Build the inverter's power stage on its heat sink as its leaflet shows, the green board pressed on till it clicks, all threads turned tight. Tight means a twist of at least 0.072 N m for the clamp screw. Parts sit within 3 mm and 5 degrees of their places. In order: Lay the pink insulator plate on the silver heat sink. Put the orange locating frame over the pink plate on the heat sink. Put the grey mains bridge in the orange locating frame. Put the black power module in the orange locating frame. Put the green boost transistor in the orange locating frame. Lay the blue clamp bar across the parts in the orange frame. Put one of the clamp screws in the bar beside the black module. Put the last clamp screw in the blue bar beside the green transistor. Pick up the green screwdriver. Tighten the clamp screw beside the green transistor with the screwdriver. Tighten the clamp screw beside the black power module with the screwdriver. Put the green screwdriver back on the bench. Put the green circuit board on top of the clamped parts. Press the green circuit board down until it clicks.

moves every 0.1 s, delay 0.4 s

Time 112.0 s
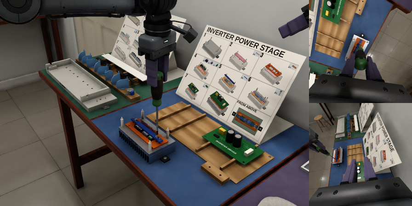C530 R579553429454564561580500560021e600470321 L499586426498600498442498419032e426527405

L499500501500443500500
L500500500500442500500
L499500500500442499500
L499500501500442499500
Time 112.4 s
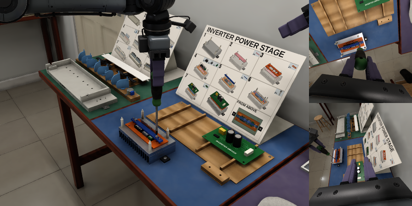C530 R579553429454564561580500560021e600470321 L499586427500600498525498403032e418527410

L499500500500442500500
L500500499500443500500
L500499500500443500500
L499499500499444500500
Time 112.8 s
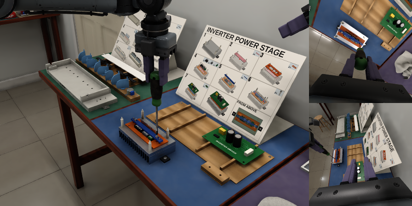C530 R579553430454564561580500560021e600470321 L499586427503600499591497458032e411526416

L499500499499444500500
L500500499500443500500
L500500500500442500500
L500500499500442500500
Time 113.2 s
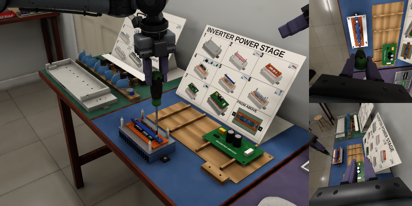C530 R579553430454564561580500560021e600470321 L498586427503600501594497533032e407526423

L500500499500442500500
L501500500500442500500
L501500499500442500500
L501500499500443500500
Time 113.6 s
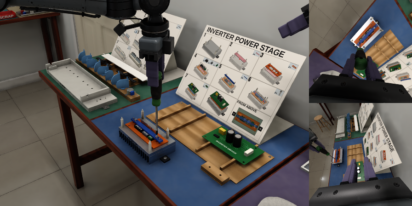C530 R579553430454564561580500560021e600470321 L498586427502600502535497594032e407526428

L500501500500460500500
L500503500500484500500
hold
L500501500500500500500
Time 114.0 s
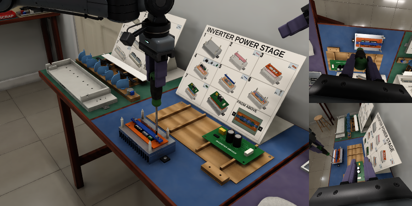C530 R579553430454564561580500560021e600470321 L498586426499600503449497586032e411526433

hold
hold
L500502500500525500500
L500503500500549500500
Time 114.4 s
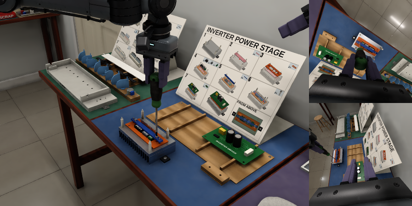C530 R579553430454564561580500560021e600470321 L498587426498600502416497554031e412527433

L499503500500557500500
L500502501500558500500
L500502501501558500500
L499502501500558500500
L499502501501558500500
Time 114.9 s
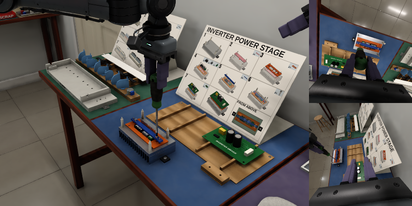C530 R579553430454564561580500560021e600470321 L499588426499600503440497580031e411527431

L500502501501558500500
L500502502501558500500
L500502501500558499500
L501502501500558499500
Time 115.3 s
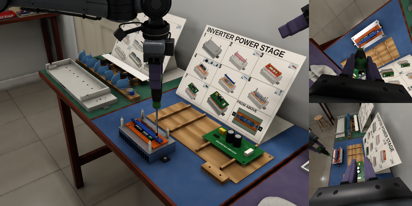C530 R579553430454564561580500560021e600470321 L499588426501600502524498597031e408526427

L501502500501558500500
L501502501500558500500
L501502501500558500500e509502491
L501502500500558500500
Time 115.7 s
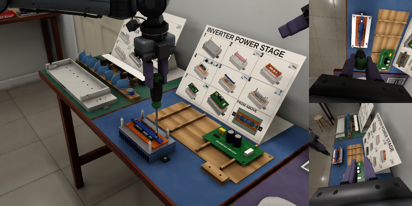C530 R579553430454564561580500560021e600470321 L498588427503600500591498542031e408526421

L500502500500558500500
L500502500500558500500
L500502500500559500500
L500502499500558500500
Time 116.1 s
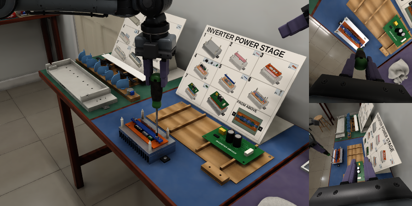C530 R579553430454564561580500560021e600470321 L499588427502600498590498456031e412527417

L500502500500557500500e512501497
L500502499500554500500e506501501
L499502500501550500500
L500499500501536500500
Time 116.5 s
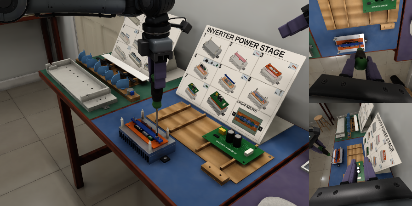C530 R579553430454564561580500560021e600470321 L499588427500600497522497403031e419528412

L501495500500516500500e516498482
L500494501500488500500e504498487
L500497501500461501500e487500503
L499499502500446501500
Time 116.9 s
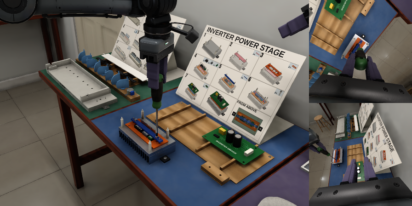C530 R579553430454564561580500560021e600470321 L499588426499600498444498417031e424528410

L500499501500442499500
L500500500500442499500
L500500501500442500500
L500500501500442500500
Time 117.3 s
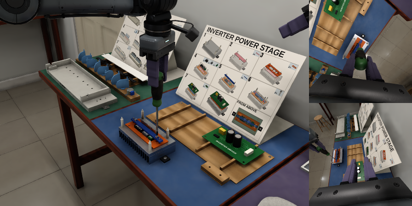C530 R579553429454564561580500560021e600470321 L499587427498600498456497410031e424527406

L499500500500442500500
L498500500500442500500
L499500500500443500500
L500500501500443500500
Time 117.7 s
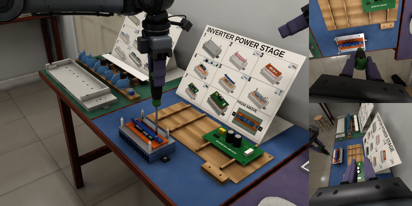C530 R578553430454564561580500560021e600470321 L499587427500600497542497409031e416527411

L500500500500442500500
L499499499500443500500
L499499499500444500500
L500500500500444500500
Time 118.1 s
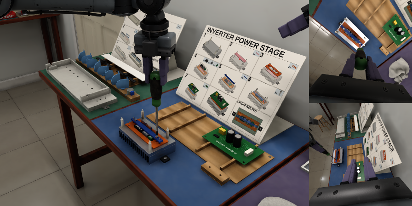C530 R579553430454564561580500560021e600470321 L499587427502600499597497475031e410526417

L500500500500443500500
L500500499500442500500
L500500498500442500500
L501500499500443500500
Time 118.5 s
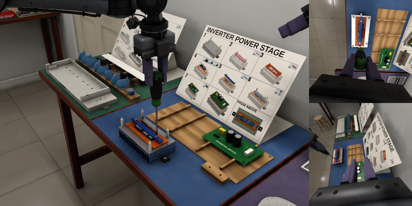C530 R579553430454564561580500560021e600470321 L498587427502600501581497558031e407526423

L501500500500442500500
L500500500500442500500
L501500500500442500500
L501501499499455500500
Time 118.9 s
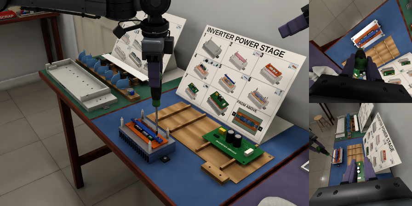C530 R579553430454564561580500560021e600470321 L498587426501600503507497600031e408526429

L501502499500479500500
L499503499500495500500
hold
L500500500
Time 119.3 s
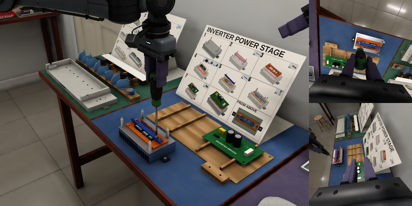C530 R578553430454564561580500560021e600470321 L498587426498600503427497568031e412527433

hold
hold
L500502500500525500500
L500503501500549500500
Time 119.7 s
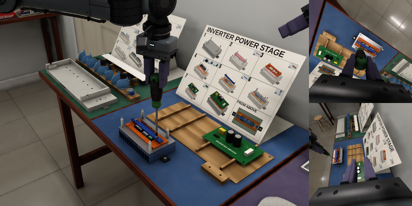C530 R579553430454564561580500560021e600470321 L499588426498600502415498553031e413527432

L499502501501557500500
L499501501501558500500
L499501502501558500500
L499501501501558500500
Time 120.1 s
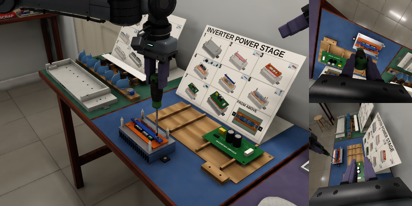C530 R579553430454564561580500560021e600470321 L499588426499600502425498566031e412527431

L500501502501558500500
L500501501501558500500
L501501502500558500500
L501502501500559499500
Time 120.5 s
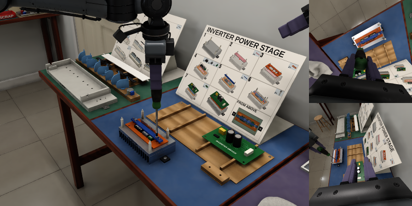C530 R579553430454564561580500560021e600470321 L498588426501600502514498599031e408526428

L501502501500558499500
L501502500501558499500
L501502500500558499500
L501502501500558500500
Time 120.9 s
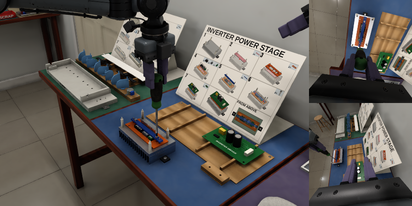C530 R579553430454564561580500560021e600470321 L499588427502600500586498551031e408526423

L501502500500558500500e511502493
L501502500500558500500
L500502499500558500500
L500502500500558500500
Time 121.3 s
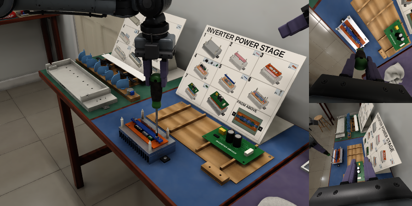C530 R579553430454564561580500560021e600470321 L499588427502600499594497466031e411527418

L500502499500558500500
L500502499500557500500e513501495
L500502500500553500500e507501499
L500502500500549500500
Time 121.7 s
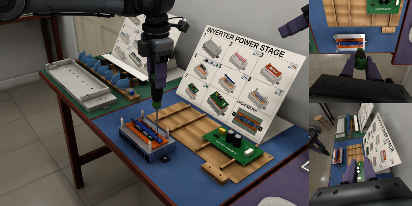C530 R579553430454564561580500560021e600470321 L499588427501600497543497410031e417527413

L501499500500536501500
L501495500500516501500e514498483
L500494500501491500500e502498491
L500496501501464500500e486500505
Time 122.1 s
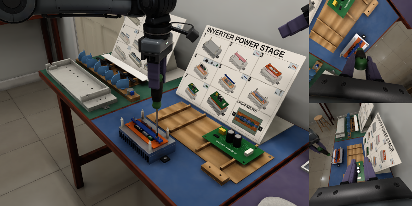C530 R579553430454564561580500560021e600470321 L499588427499600498452497412031e423528410

L500499502500447500500
L500500501500442499500
L500500500500442499500
L499499501500442500500
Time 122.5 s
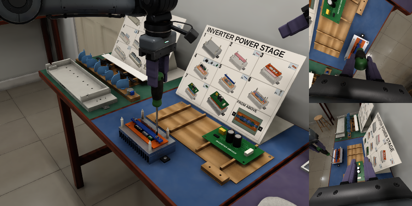C530 R579553429454564561580500560021e600470321 L499587426498600499445498417031e427527405

L499500501500442500500
L500500500500442499500
L499500500500442500500
L499500500500442500500
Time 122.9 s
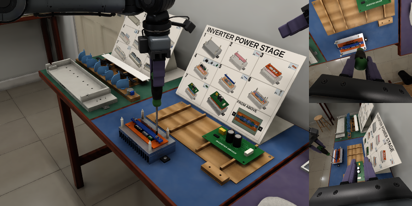C530 R579553430454564561580500560021e600470321 L499587427500600497529498404031e418527411

L499500500500442500500
L499500501500442500500
L500500500500443500500
L500499499500444500500
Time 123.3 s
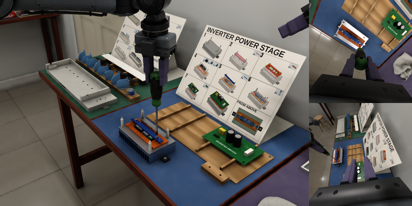C530 R579553430454564561580500560021e600470321 L499587427502600498593497462031e411527415

L500500499500444500500
L500500499500443500500
L500500500500443500500
L500500499500443500500
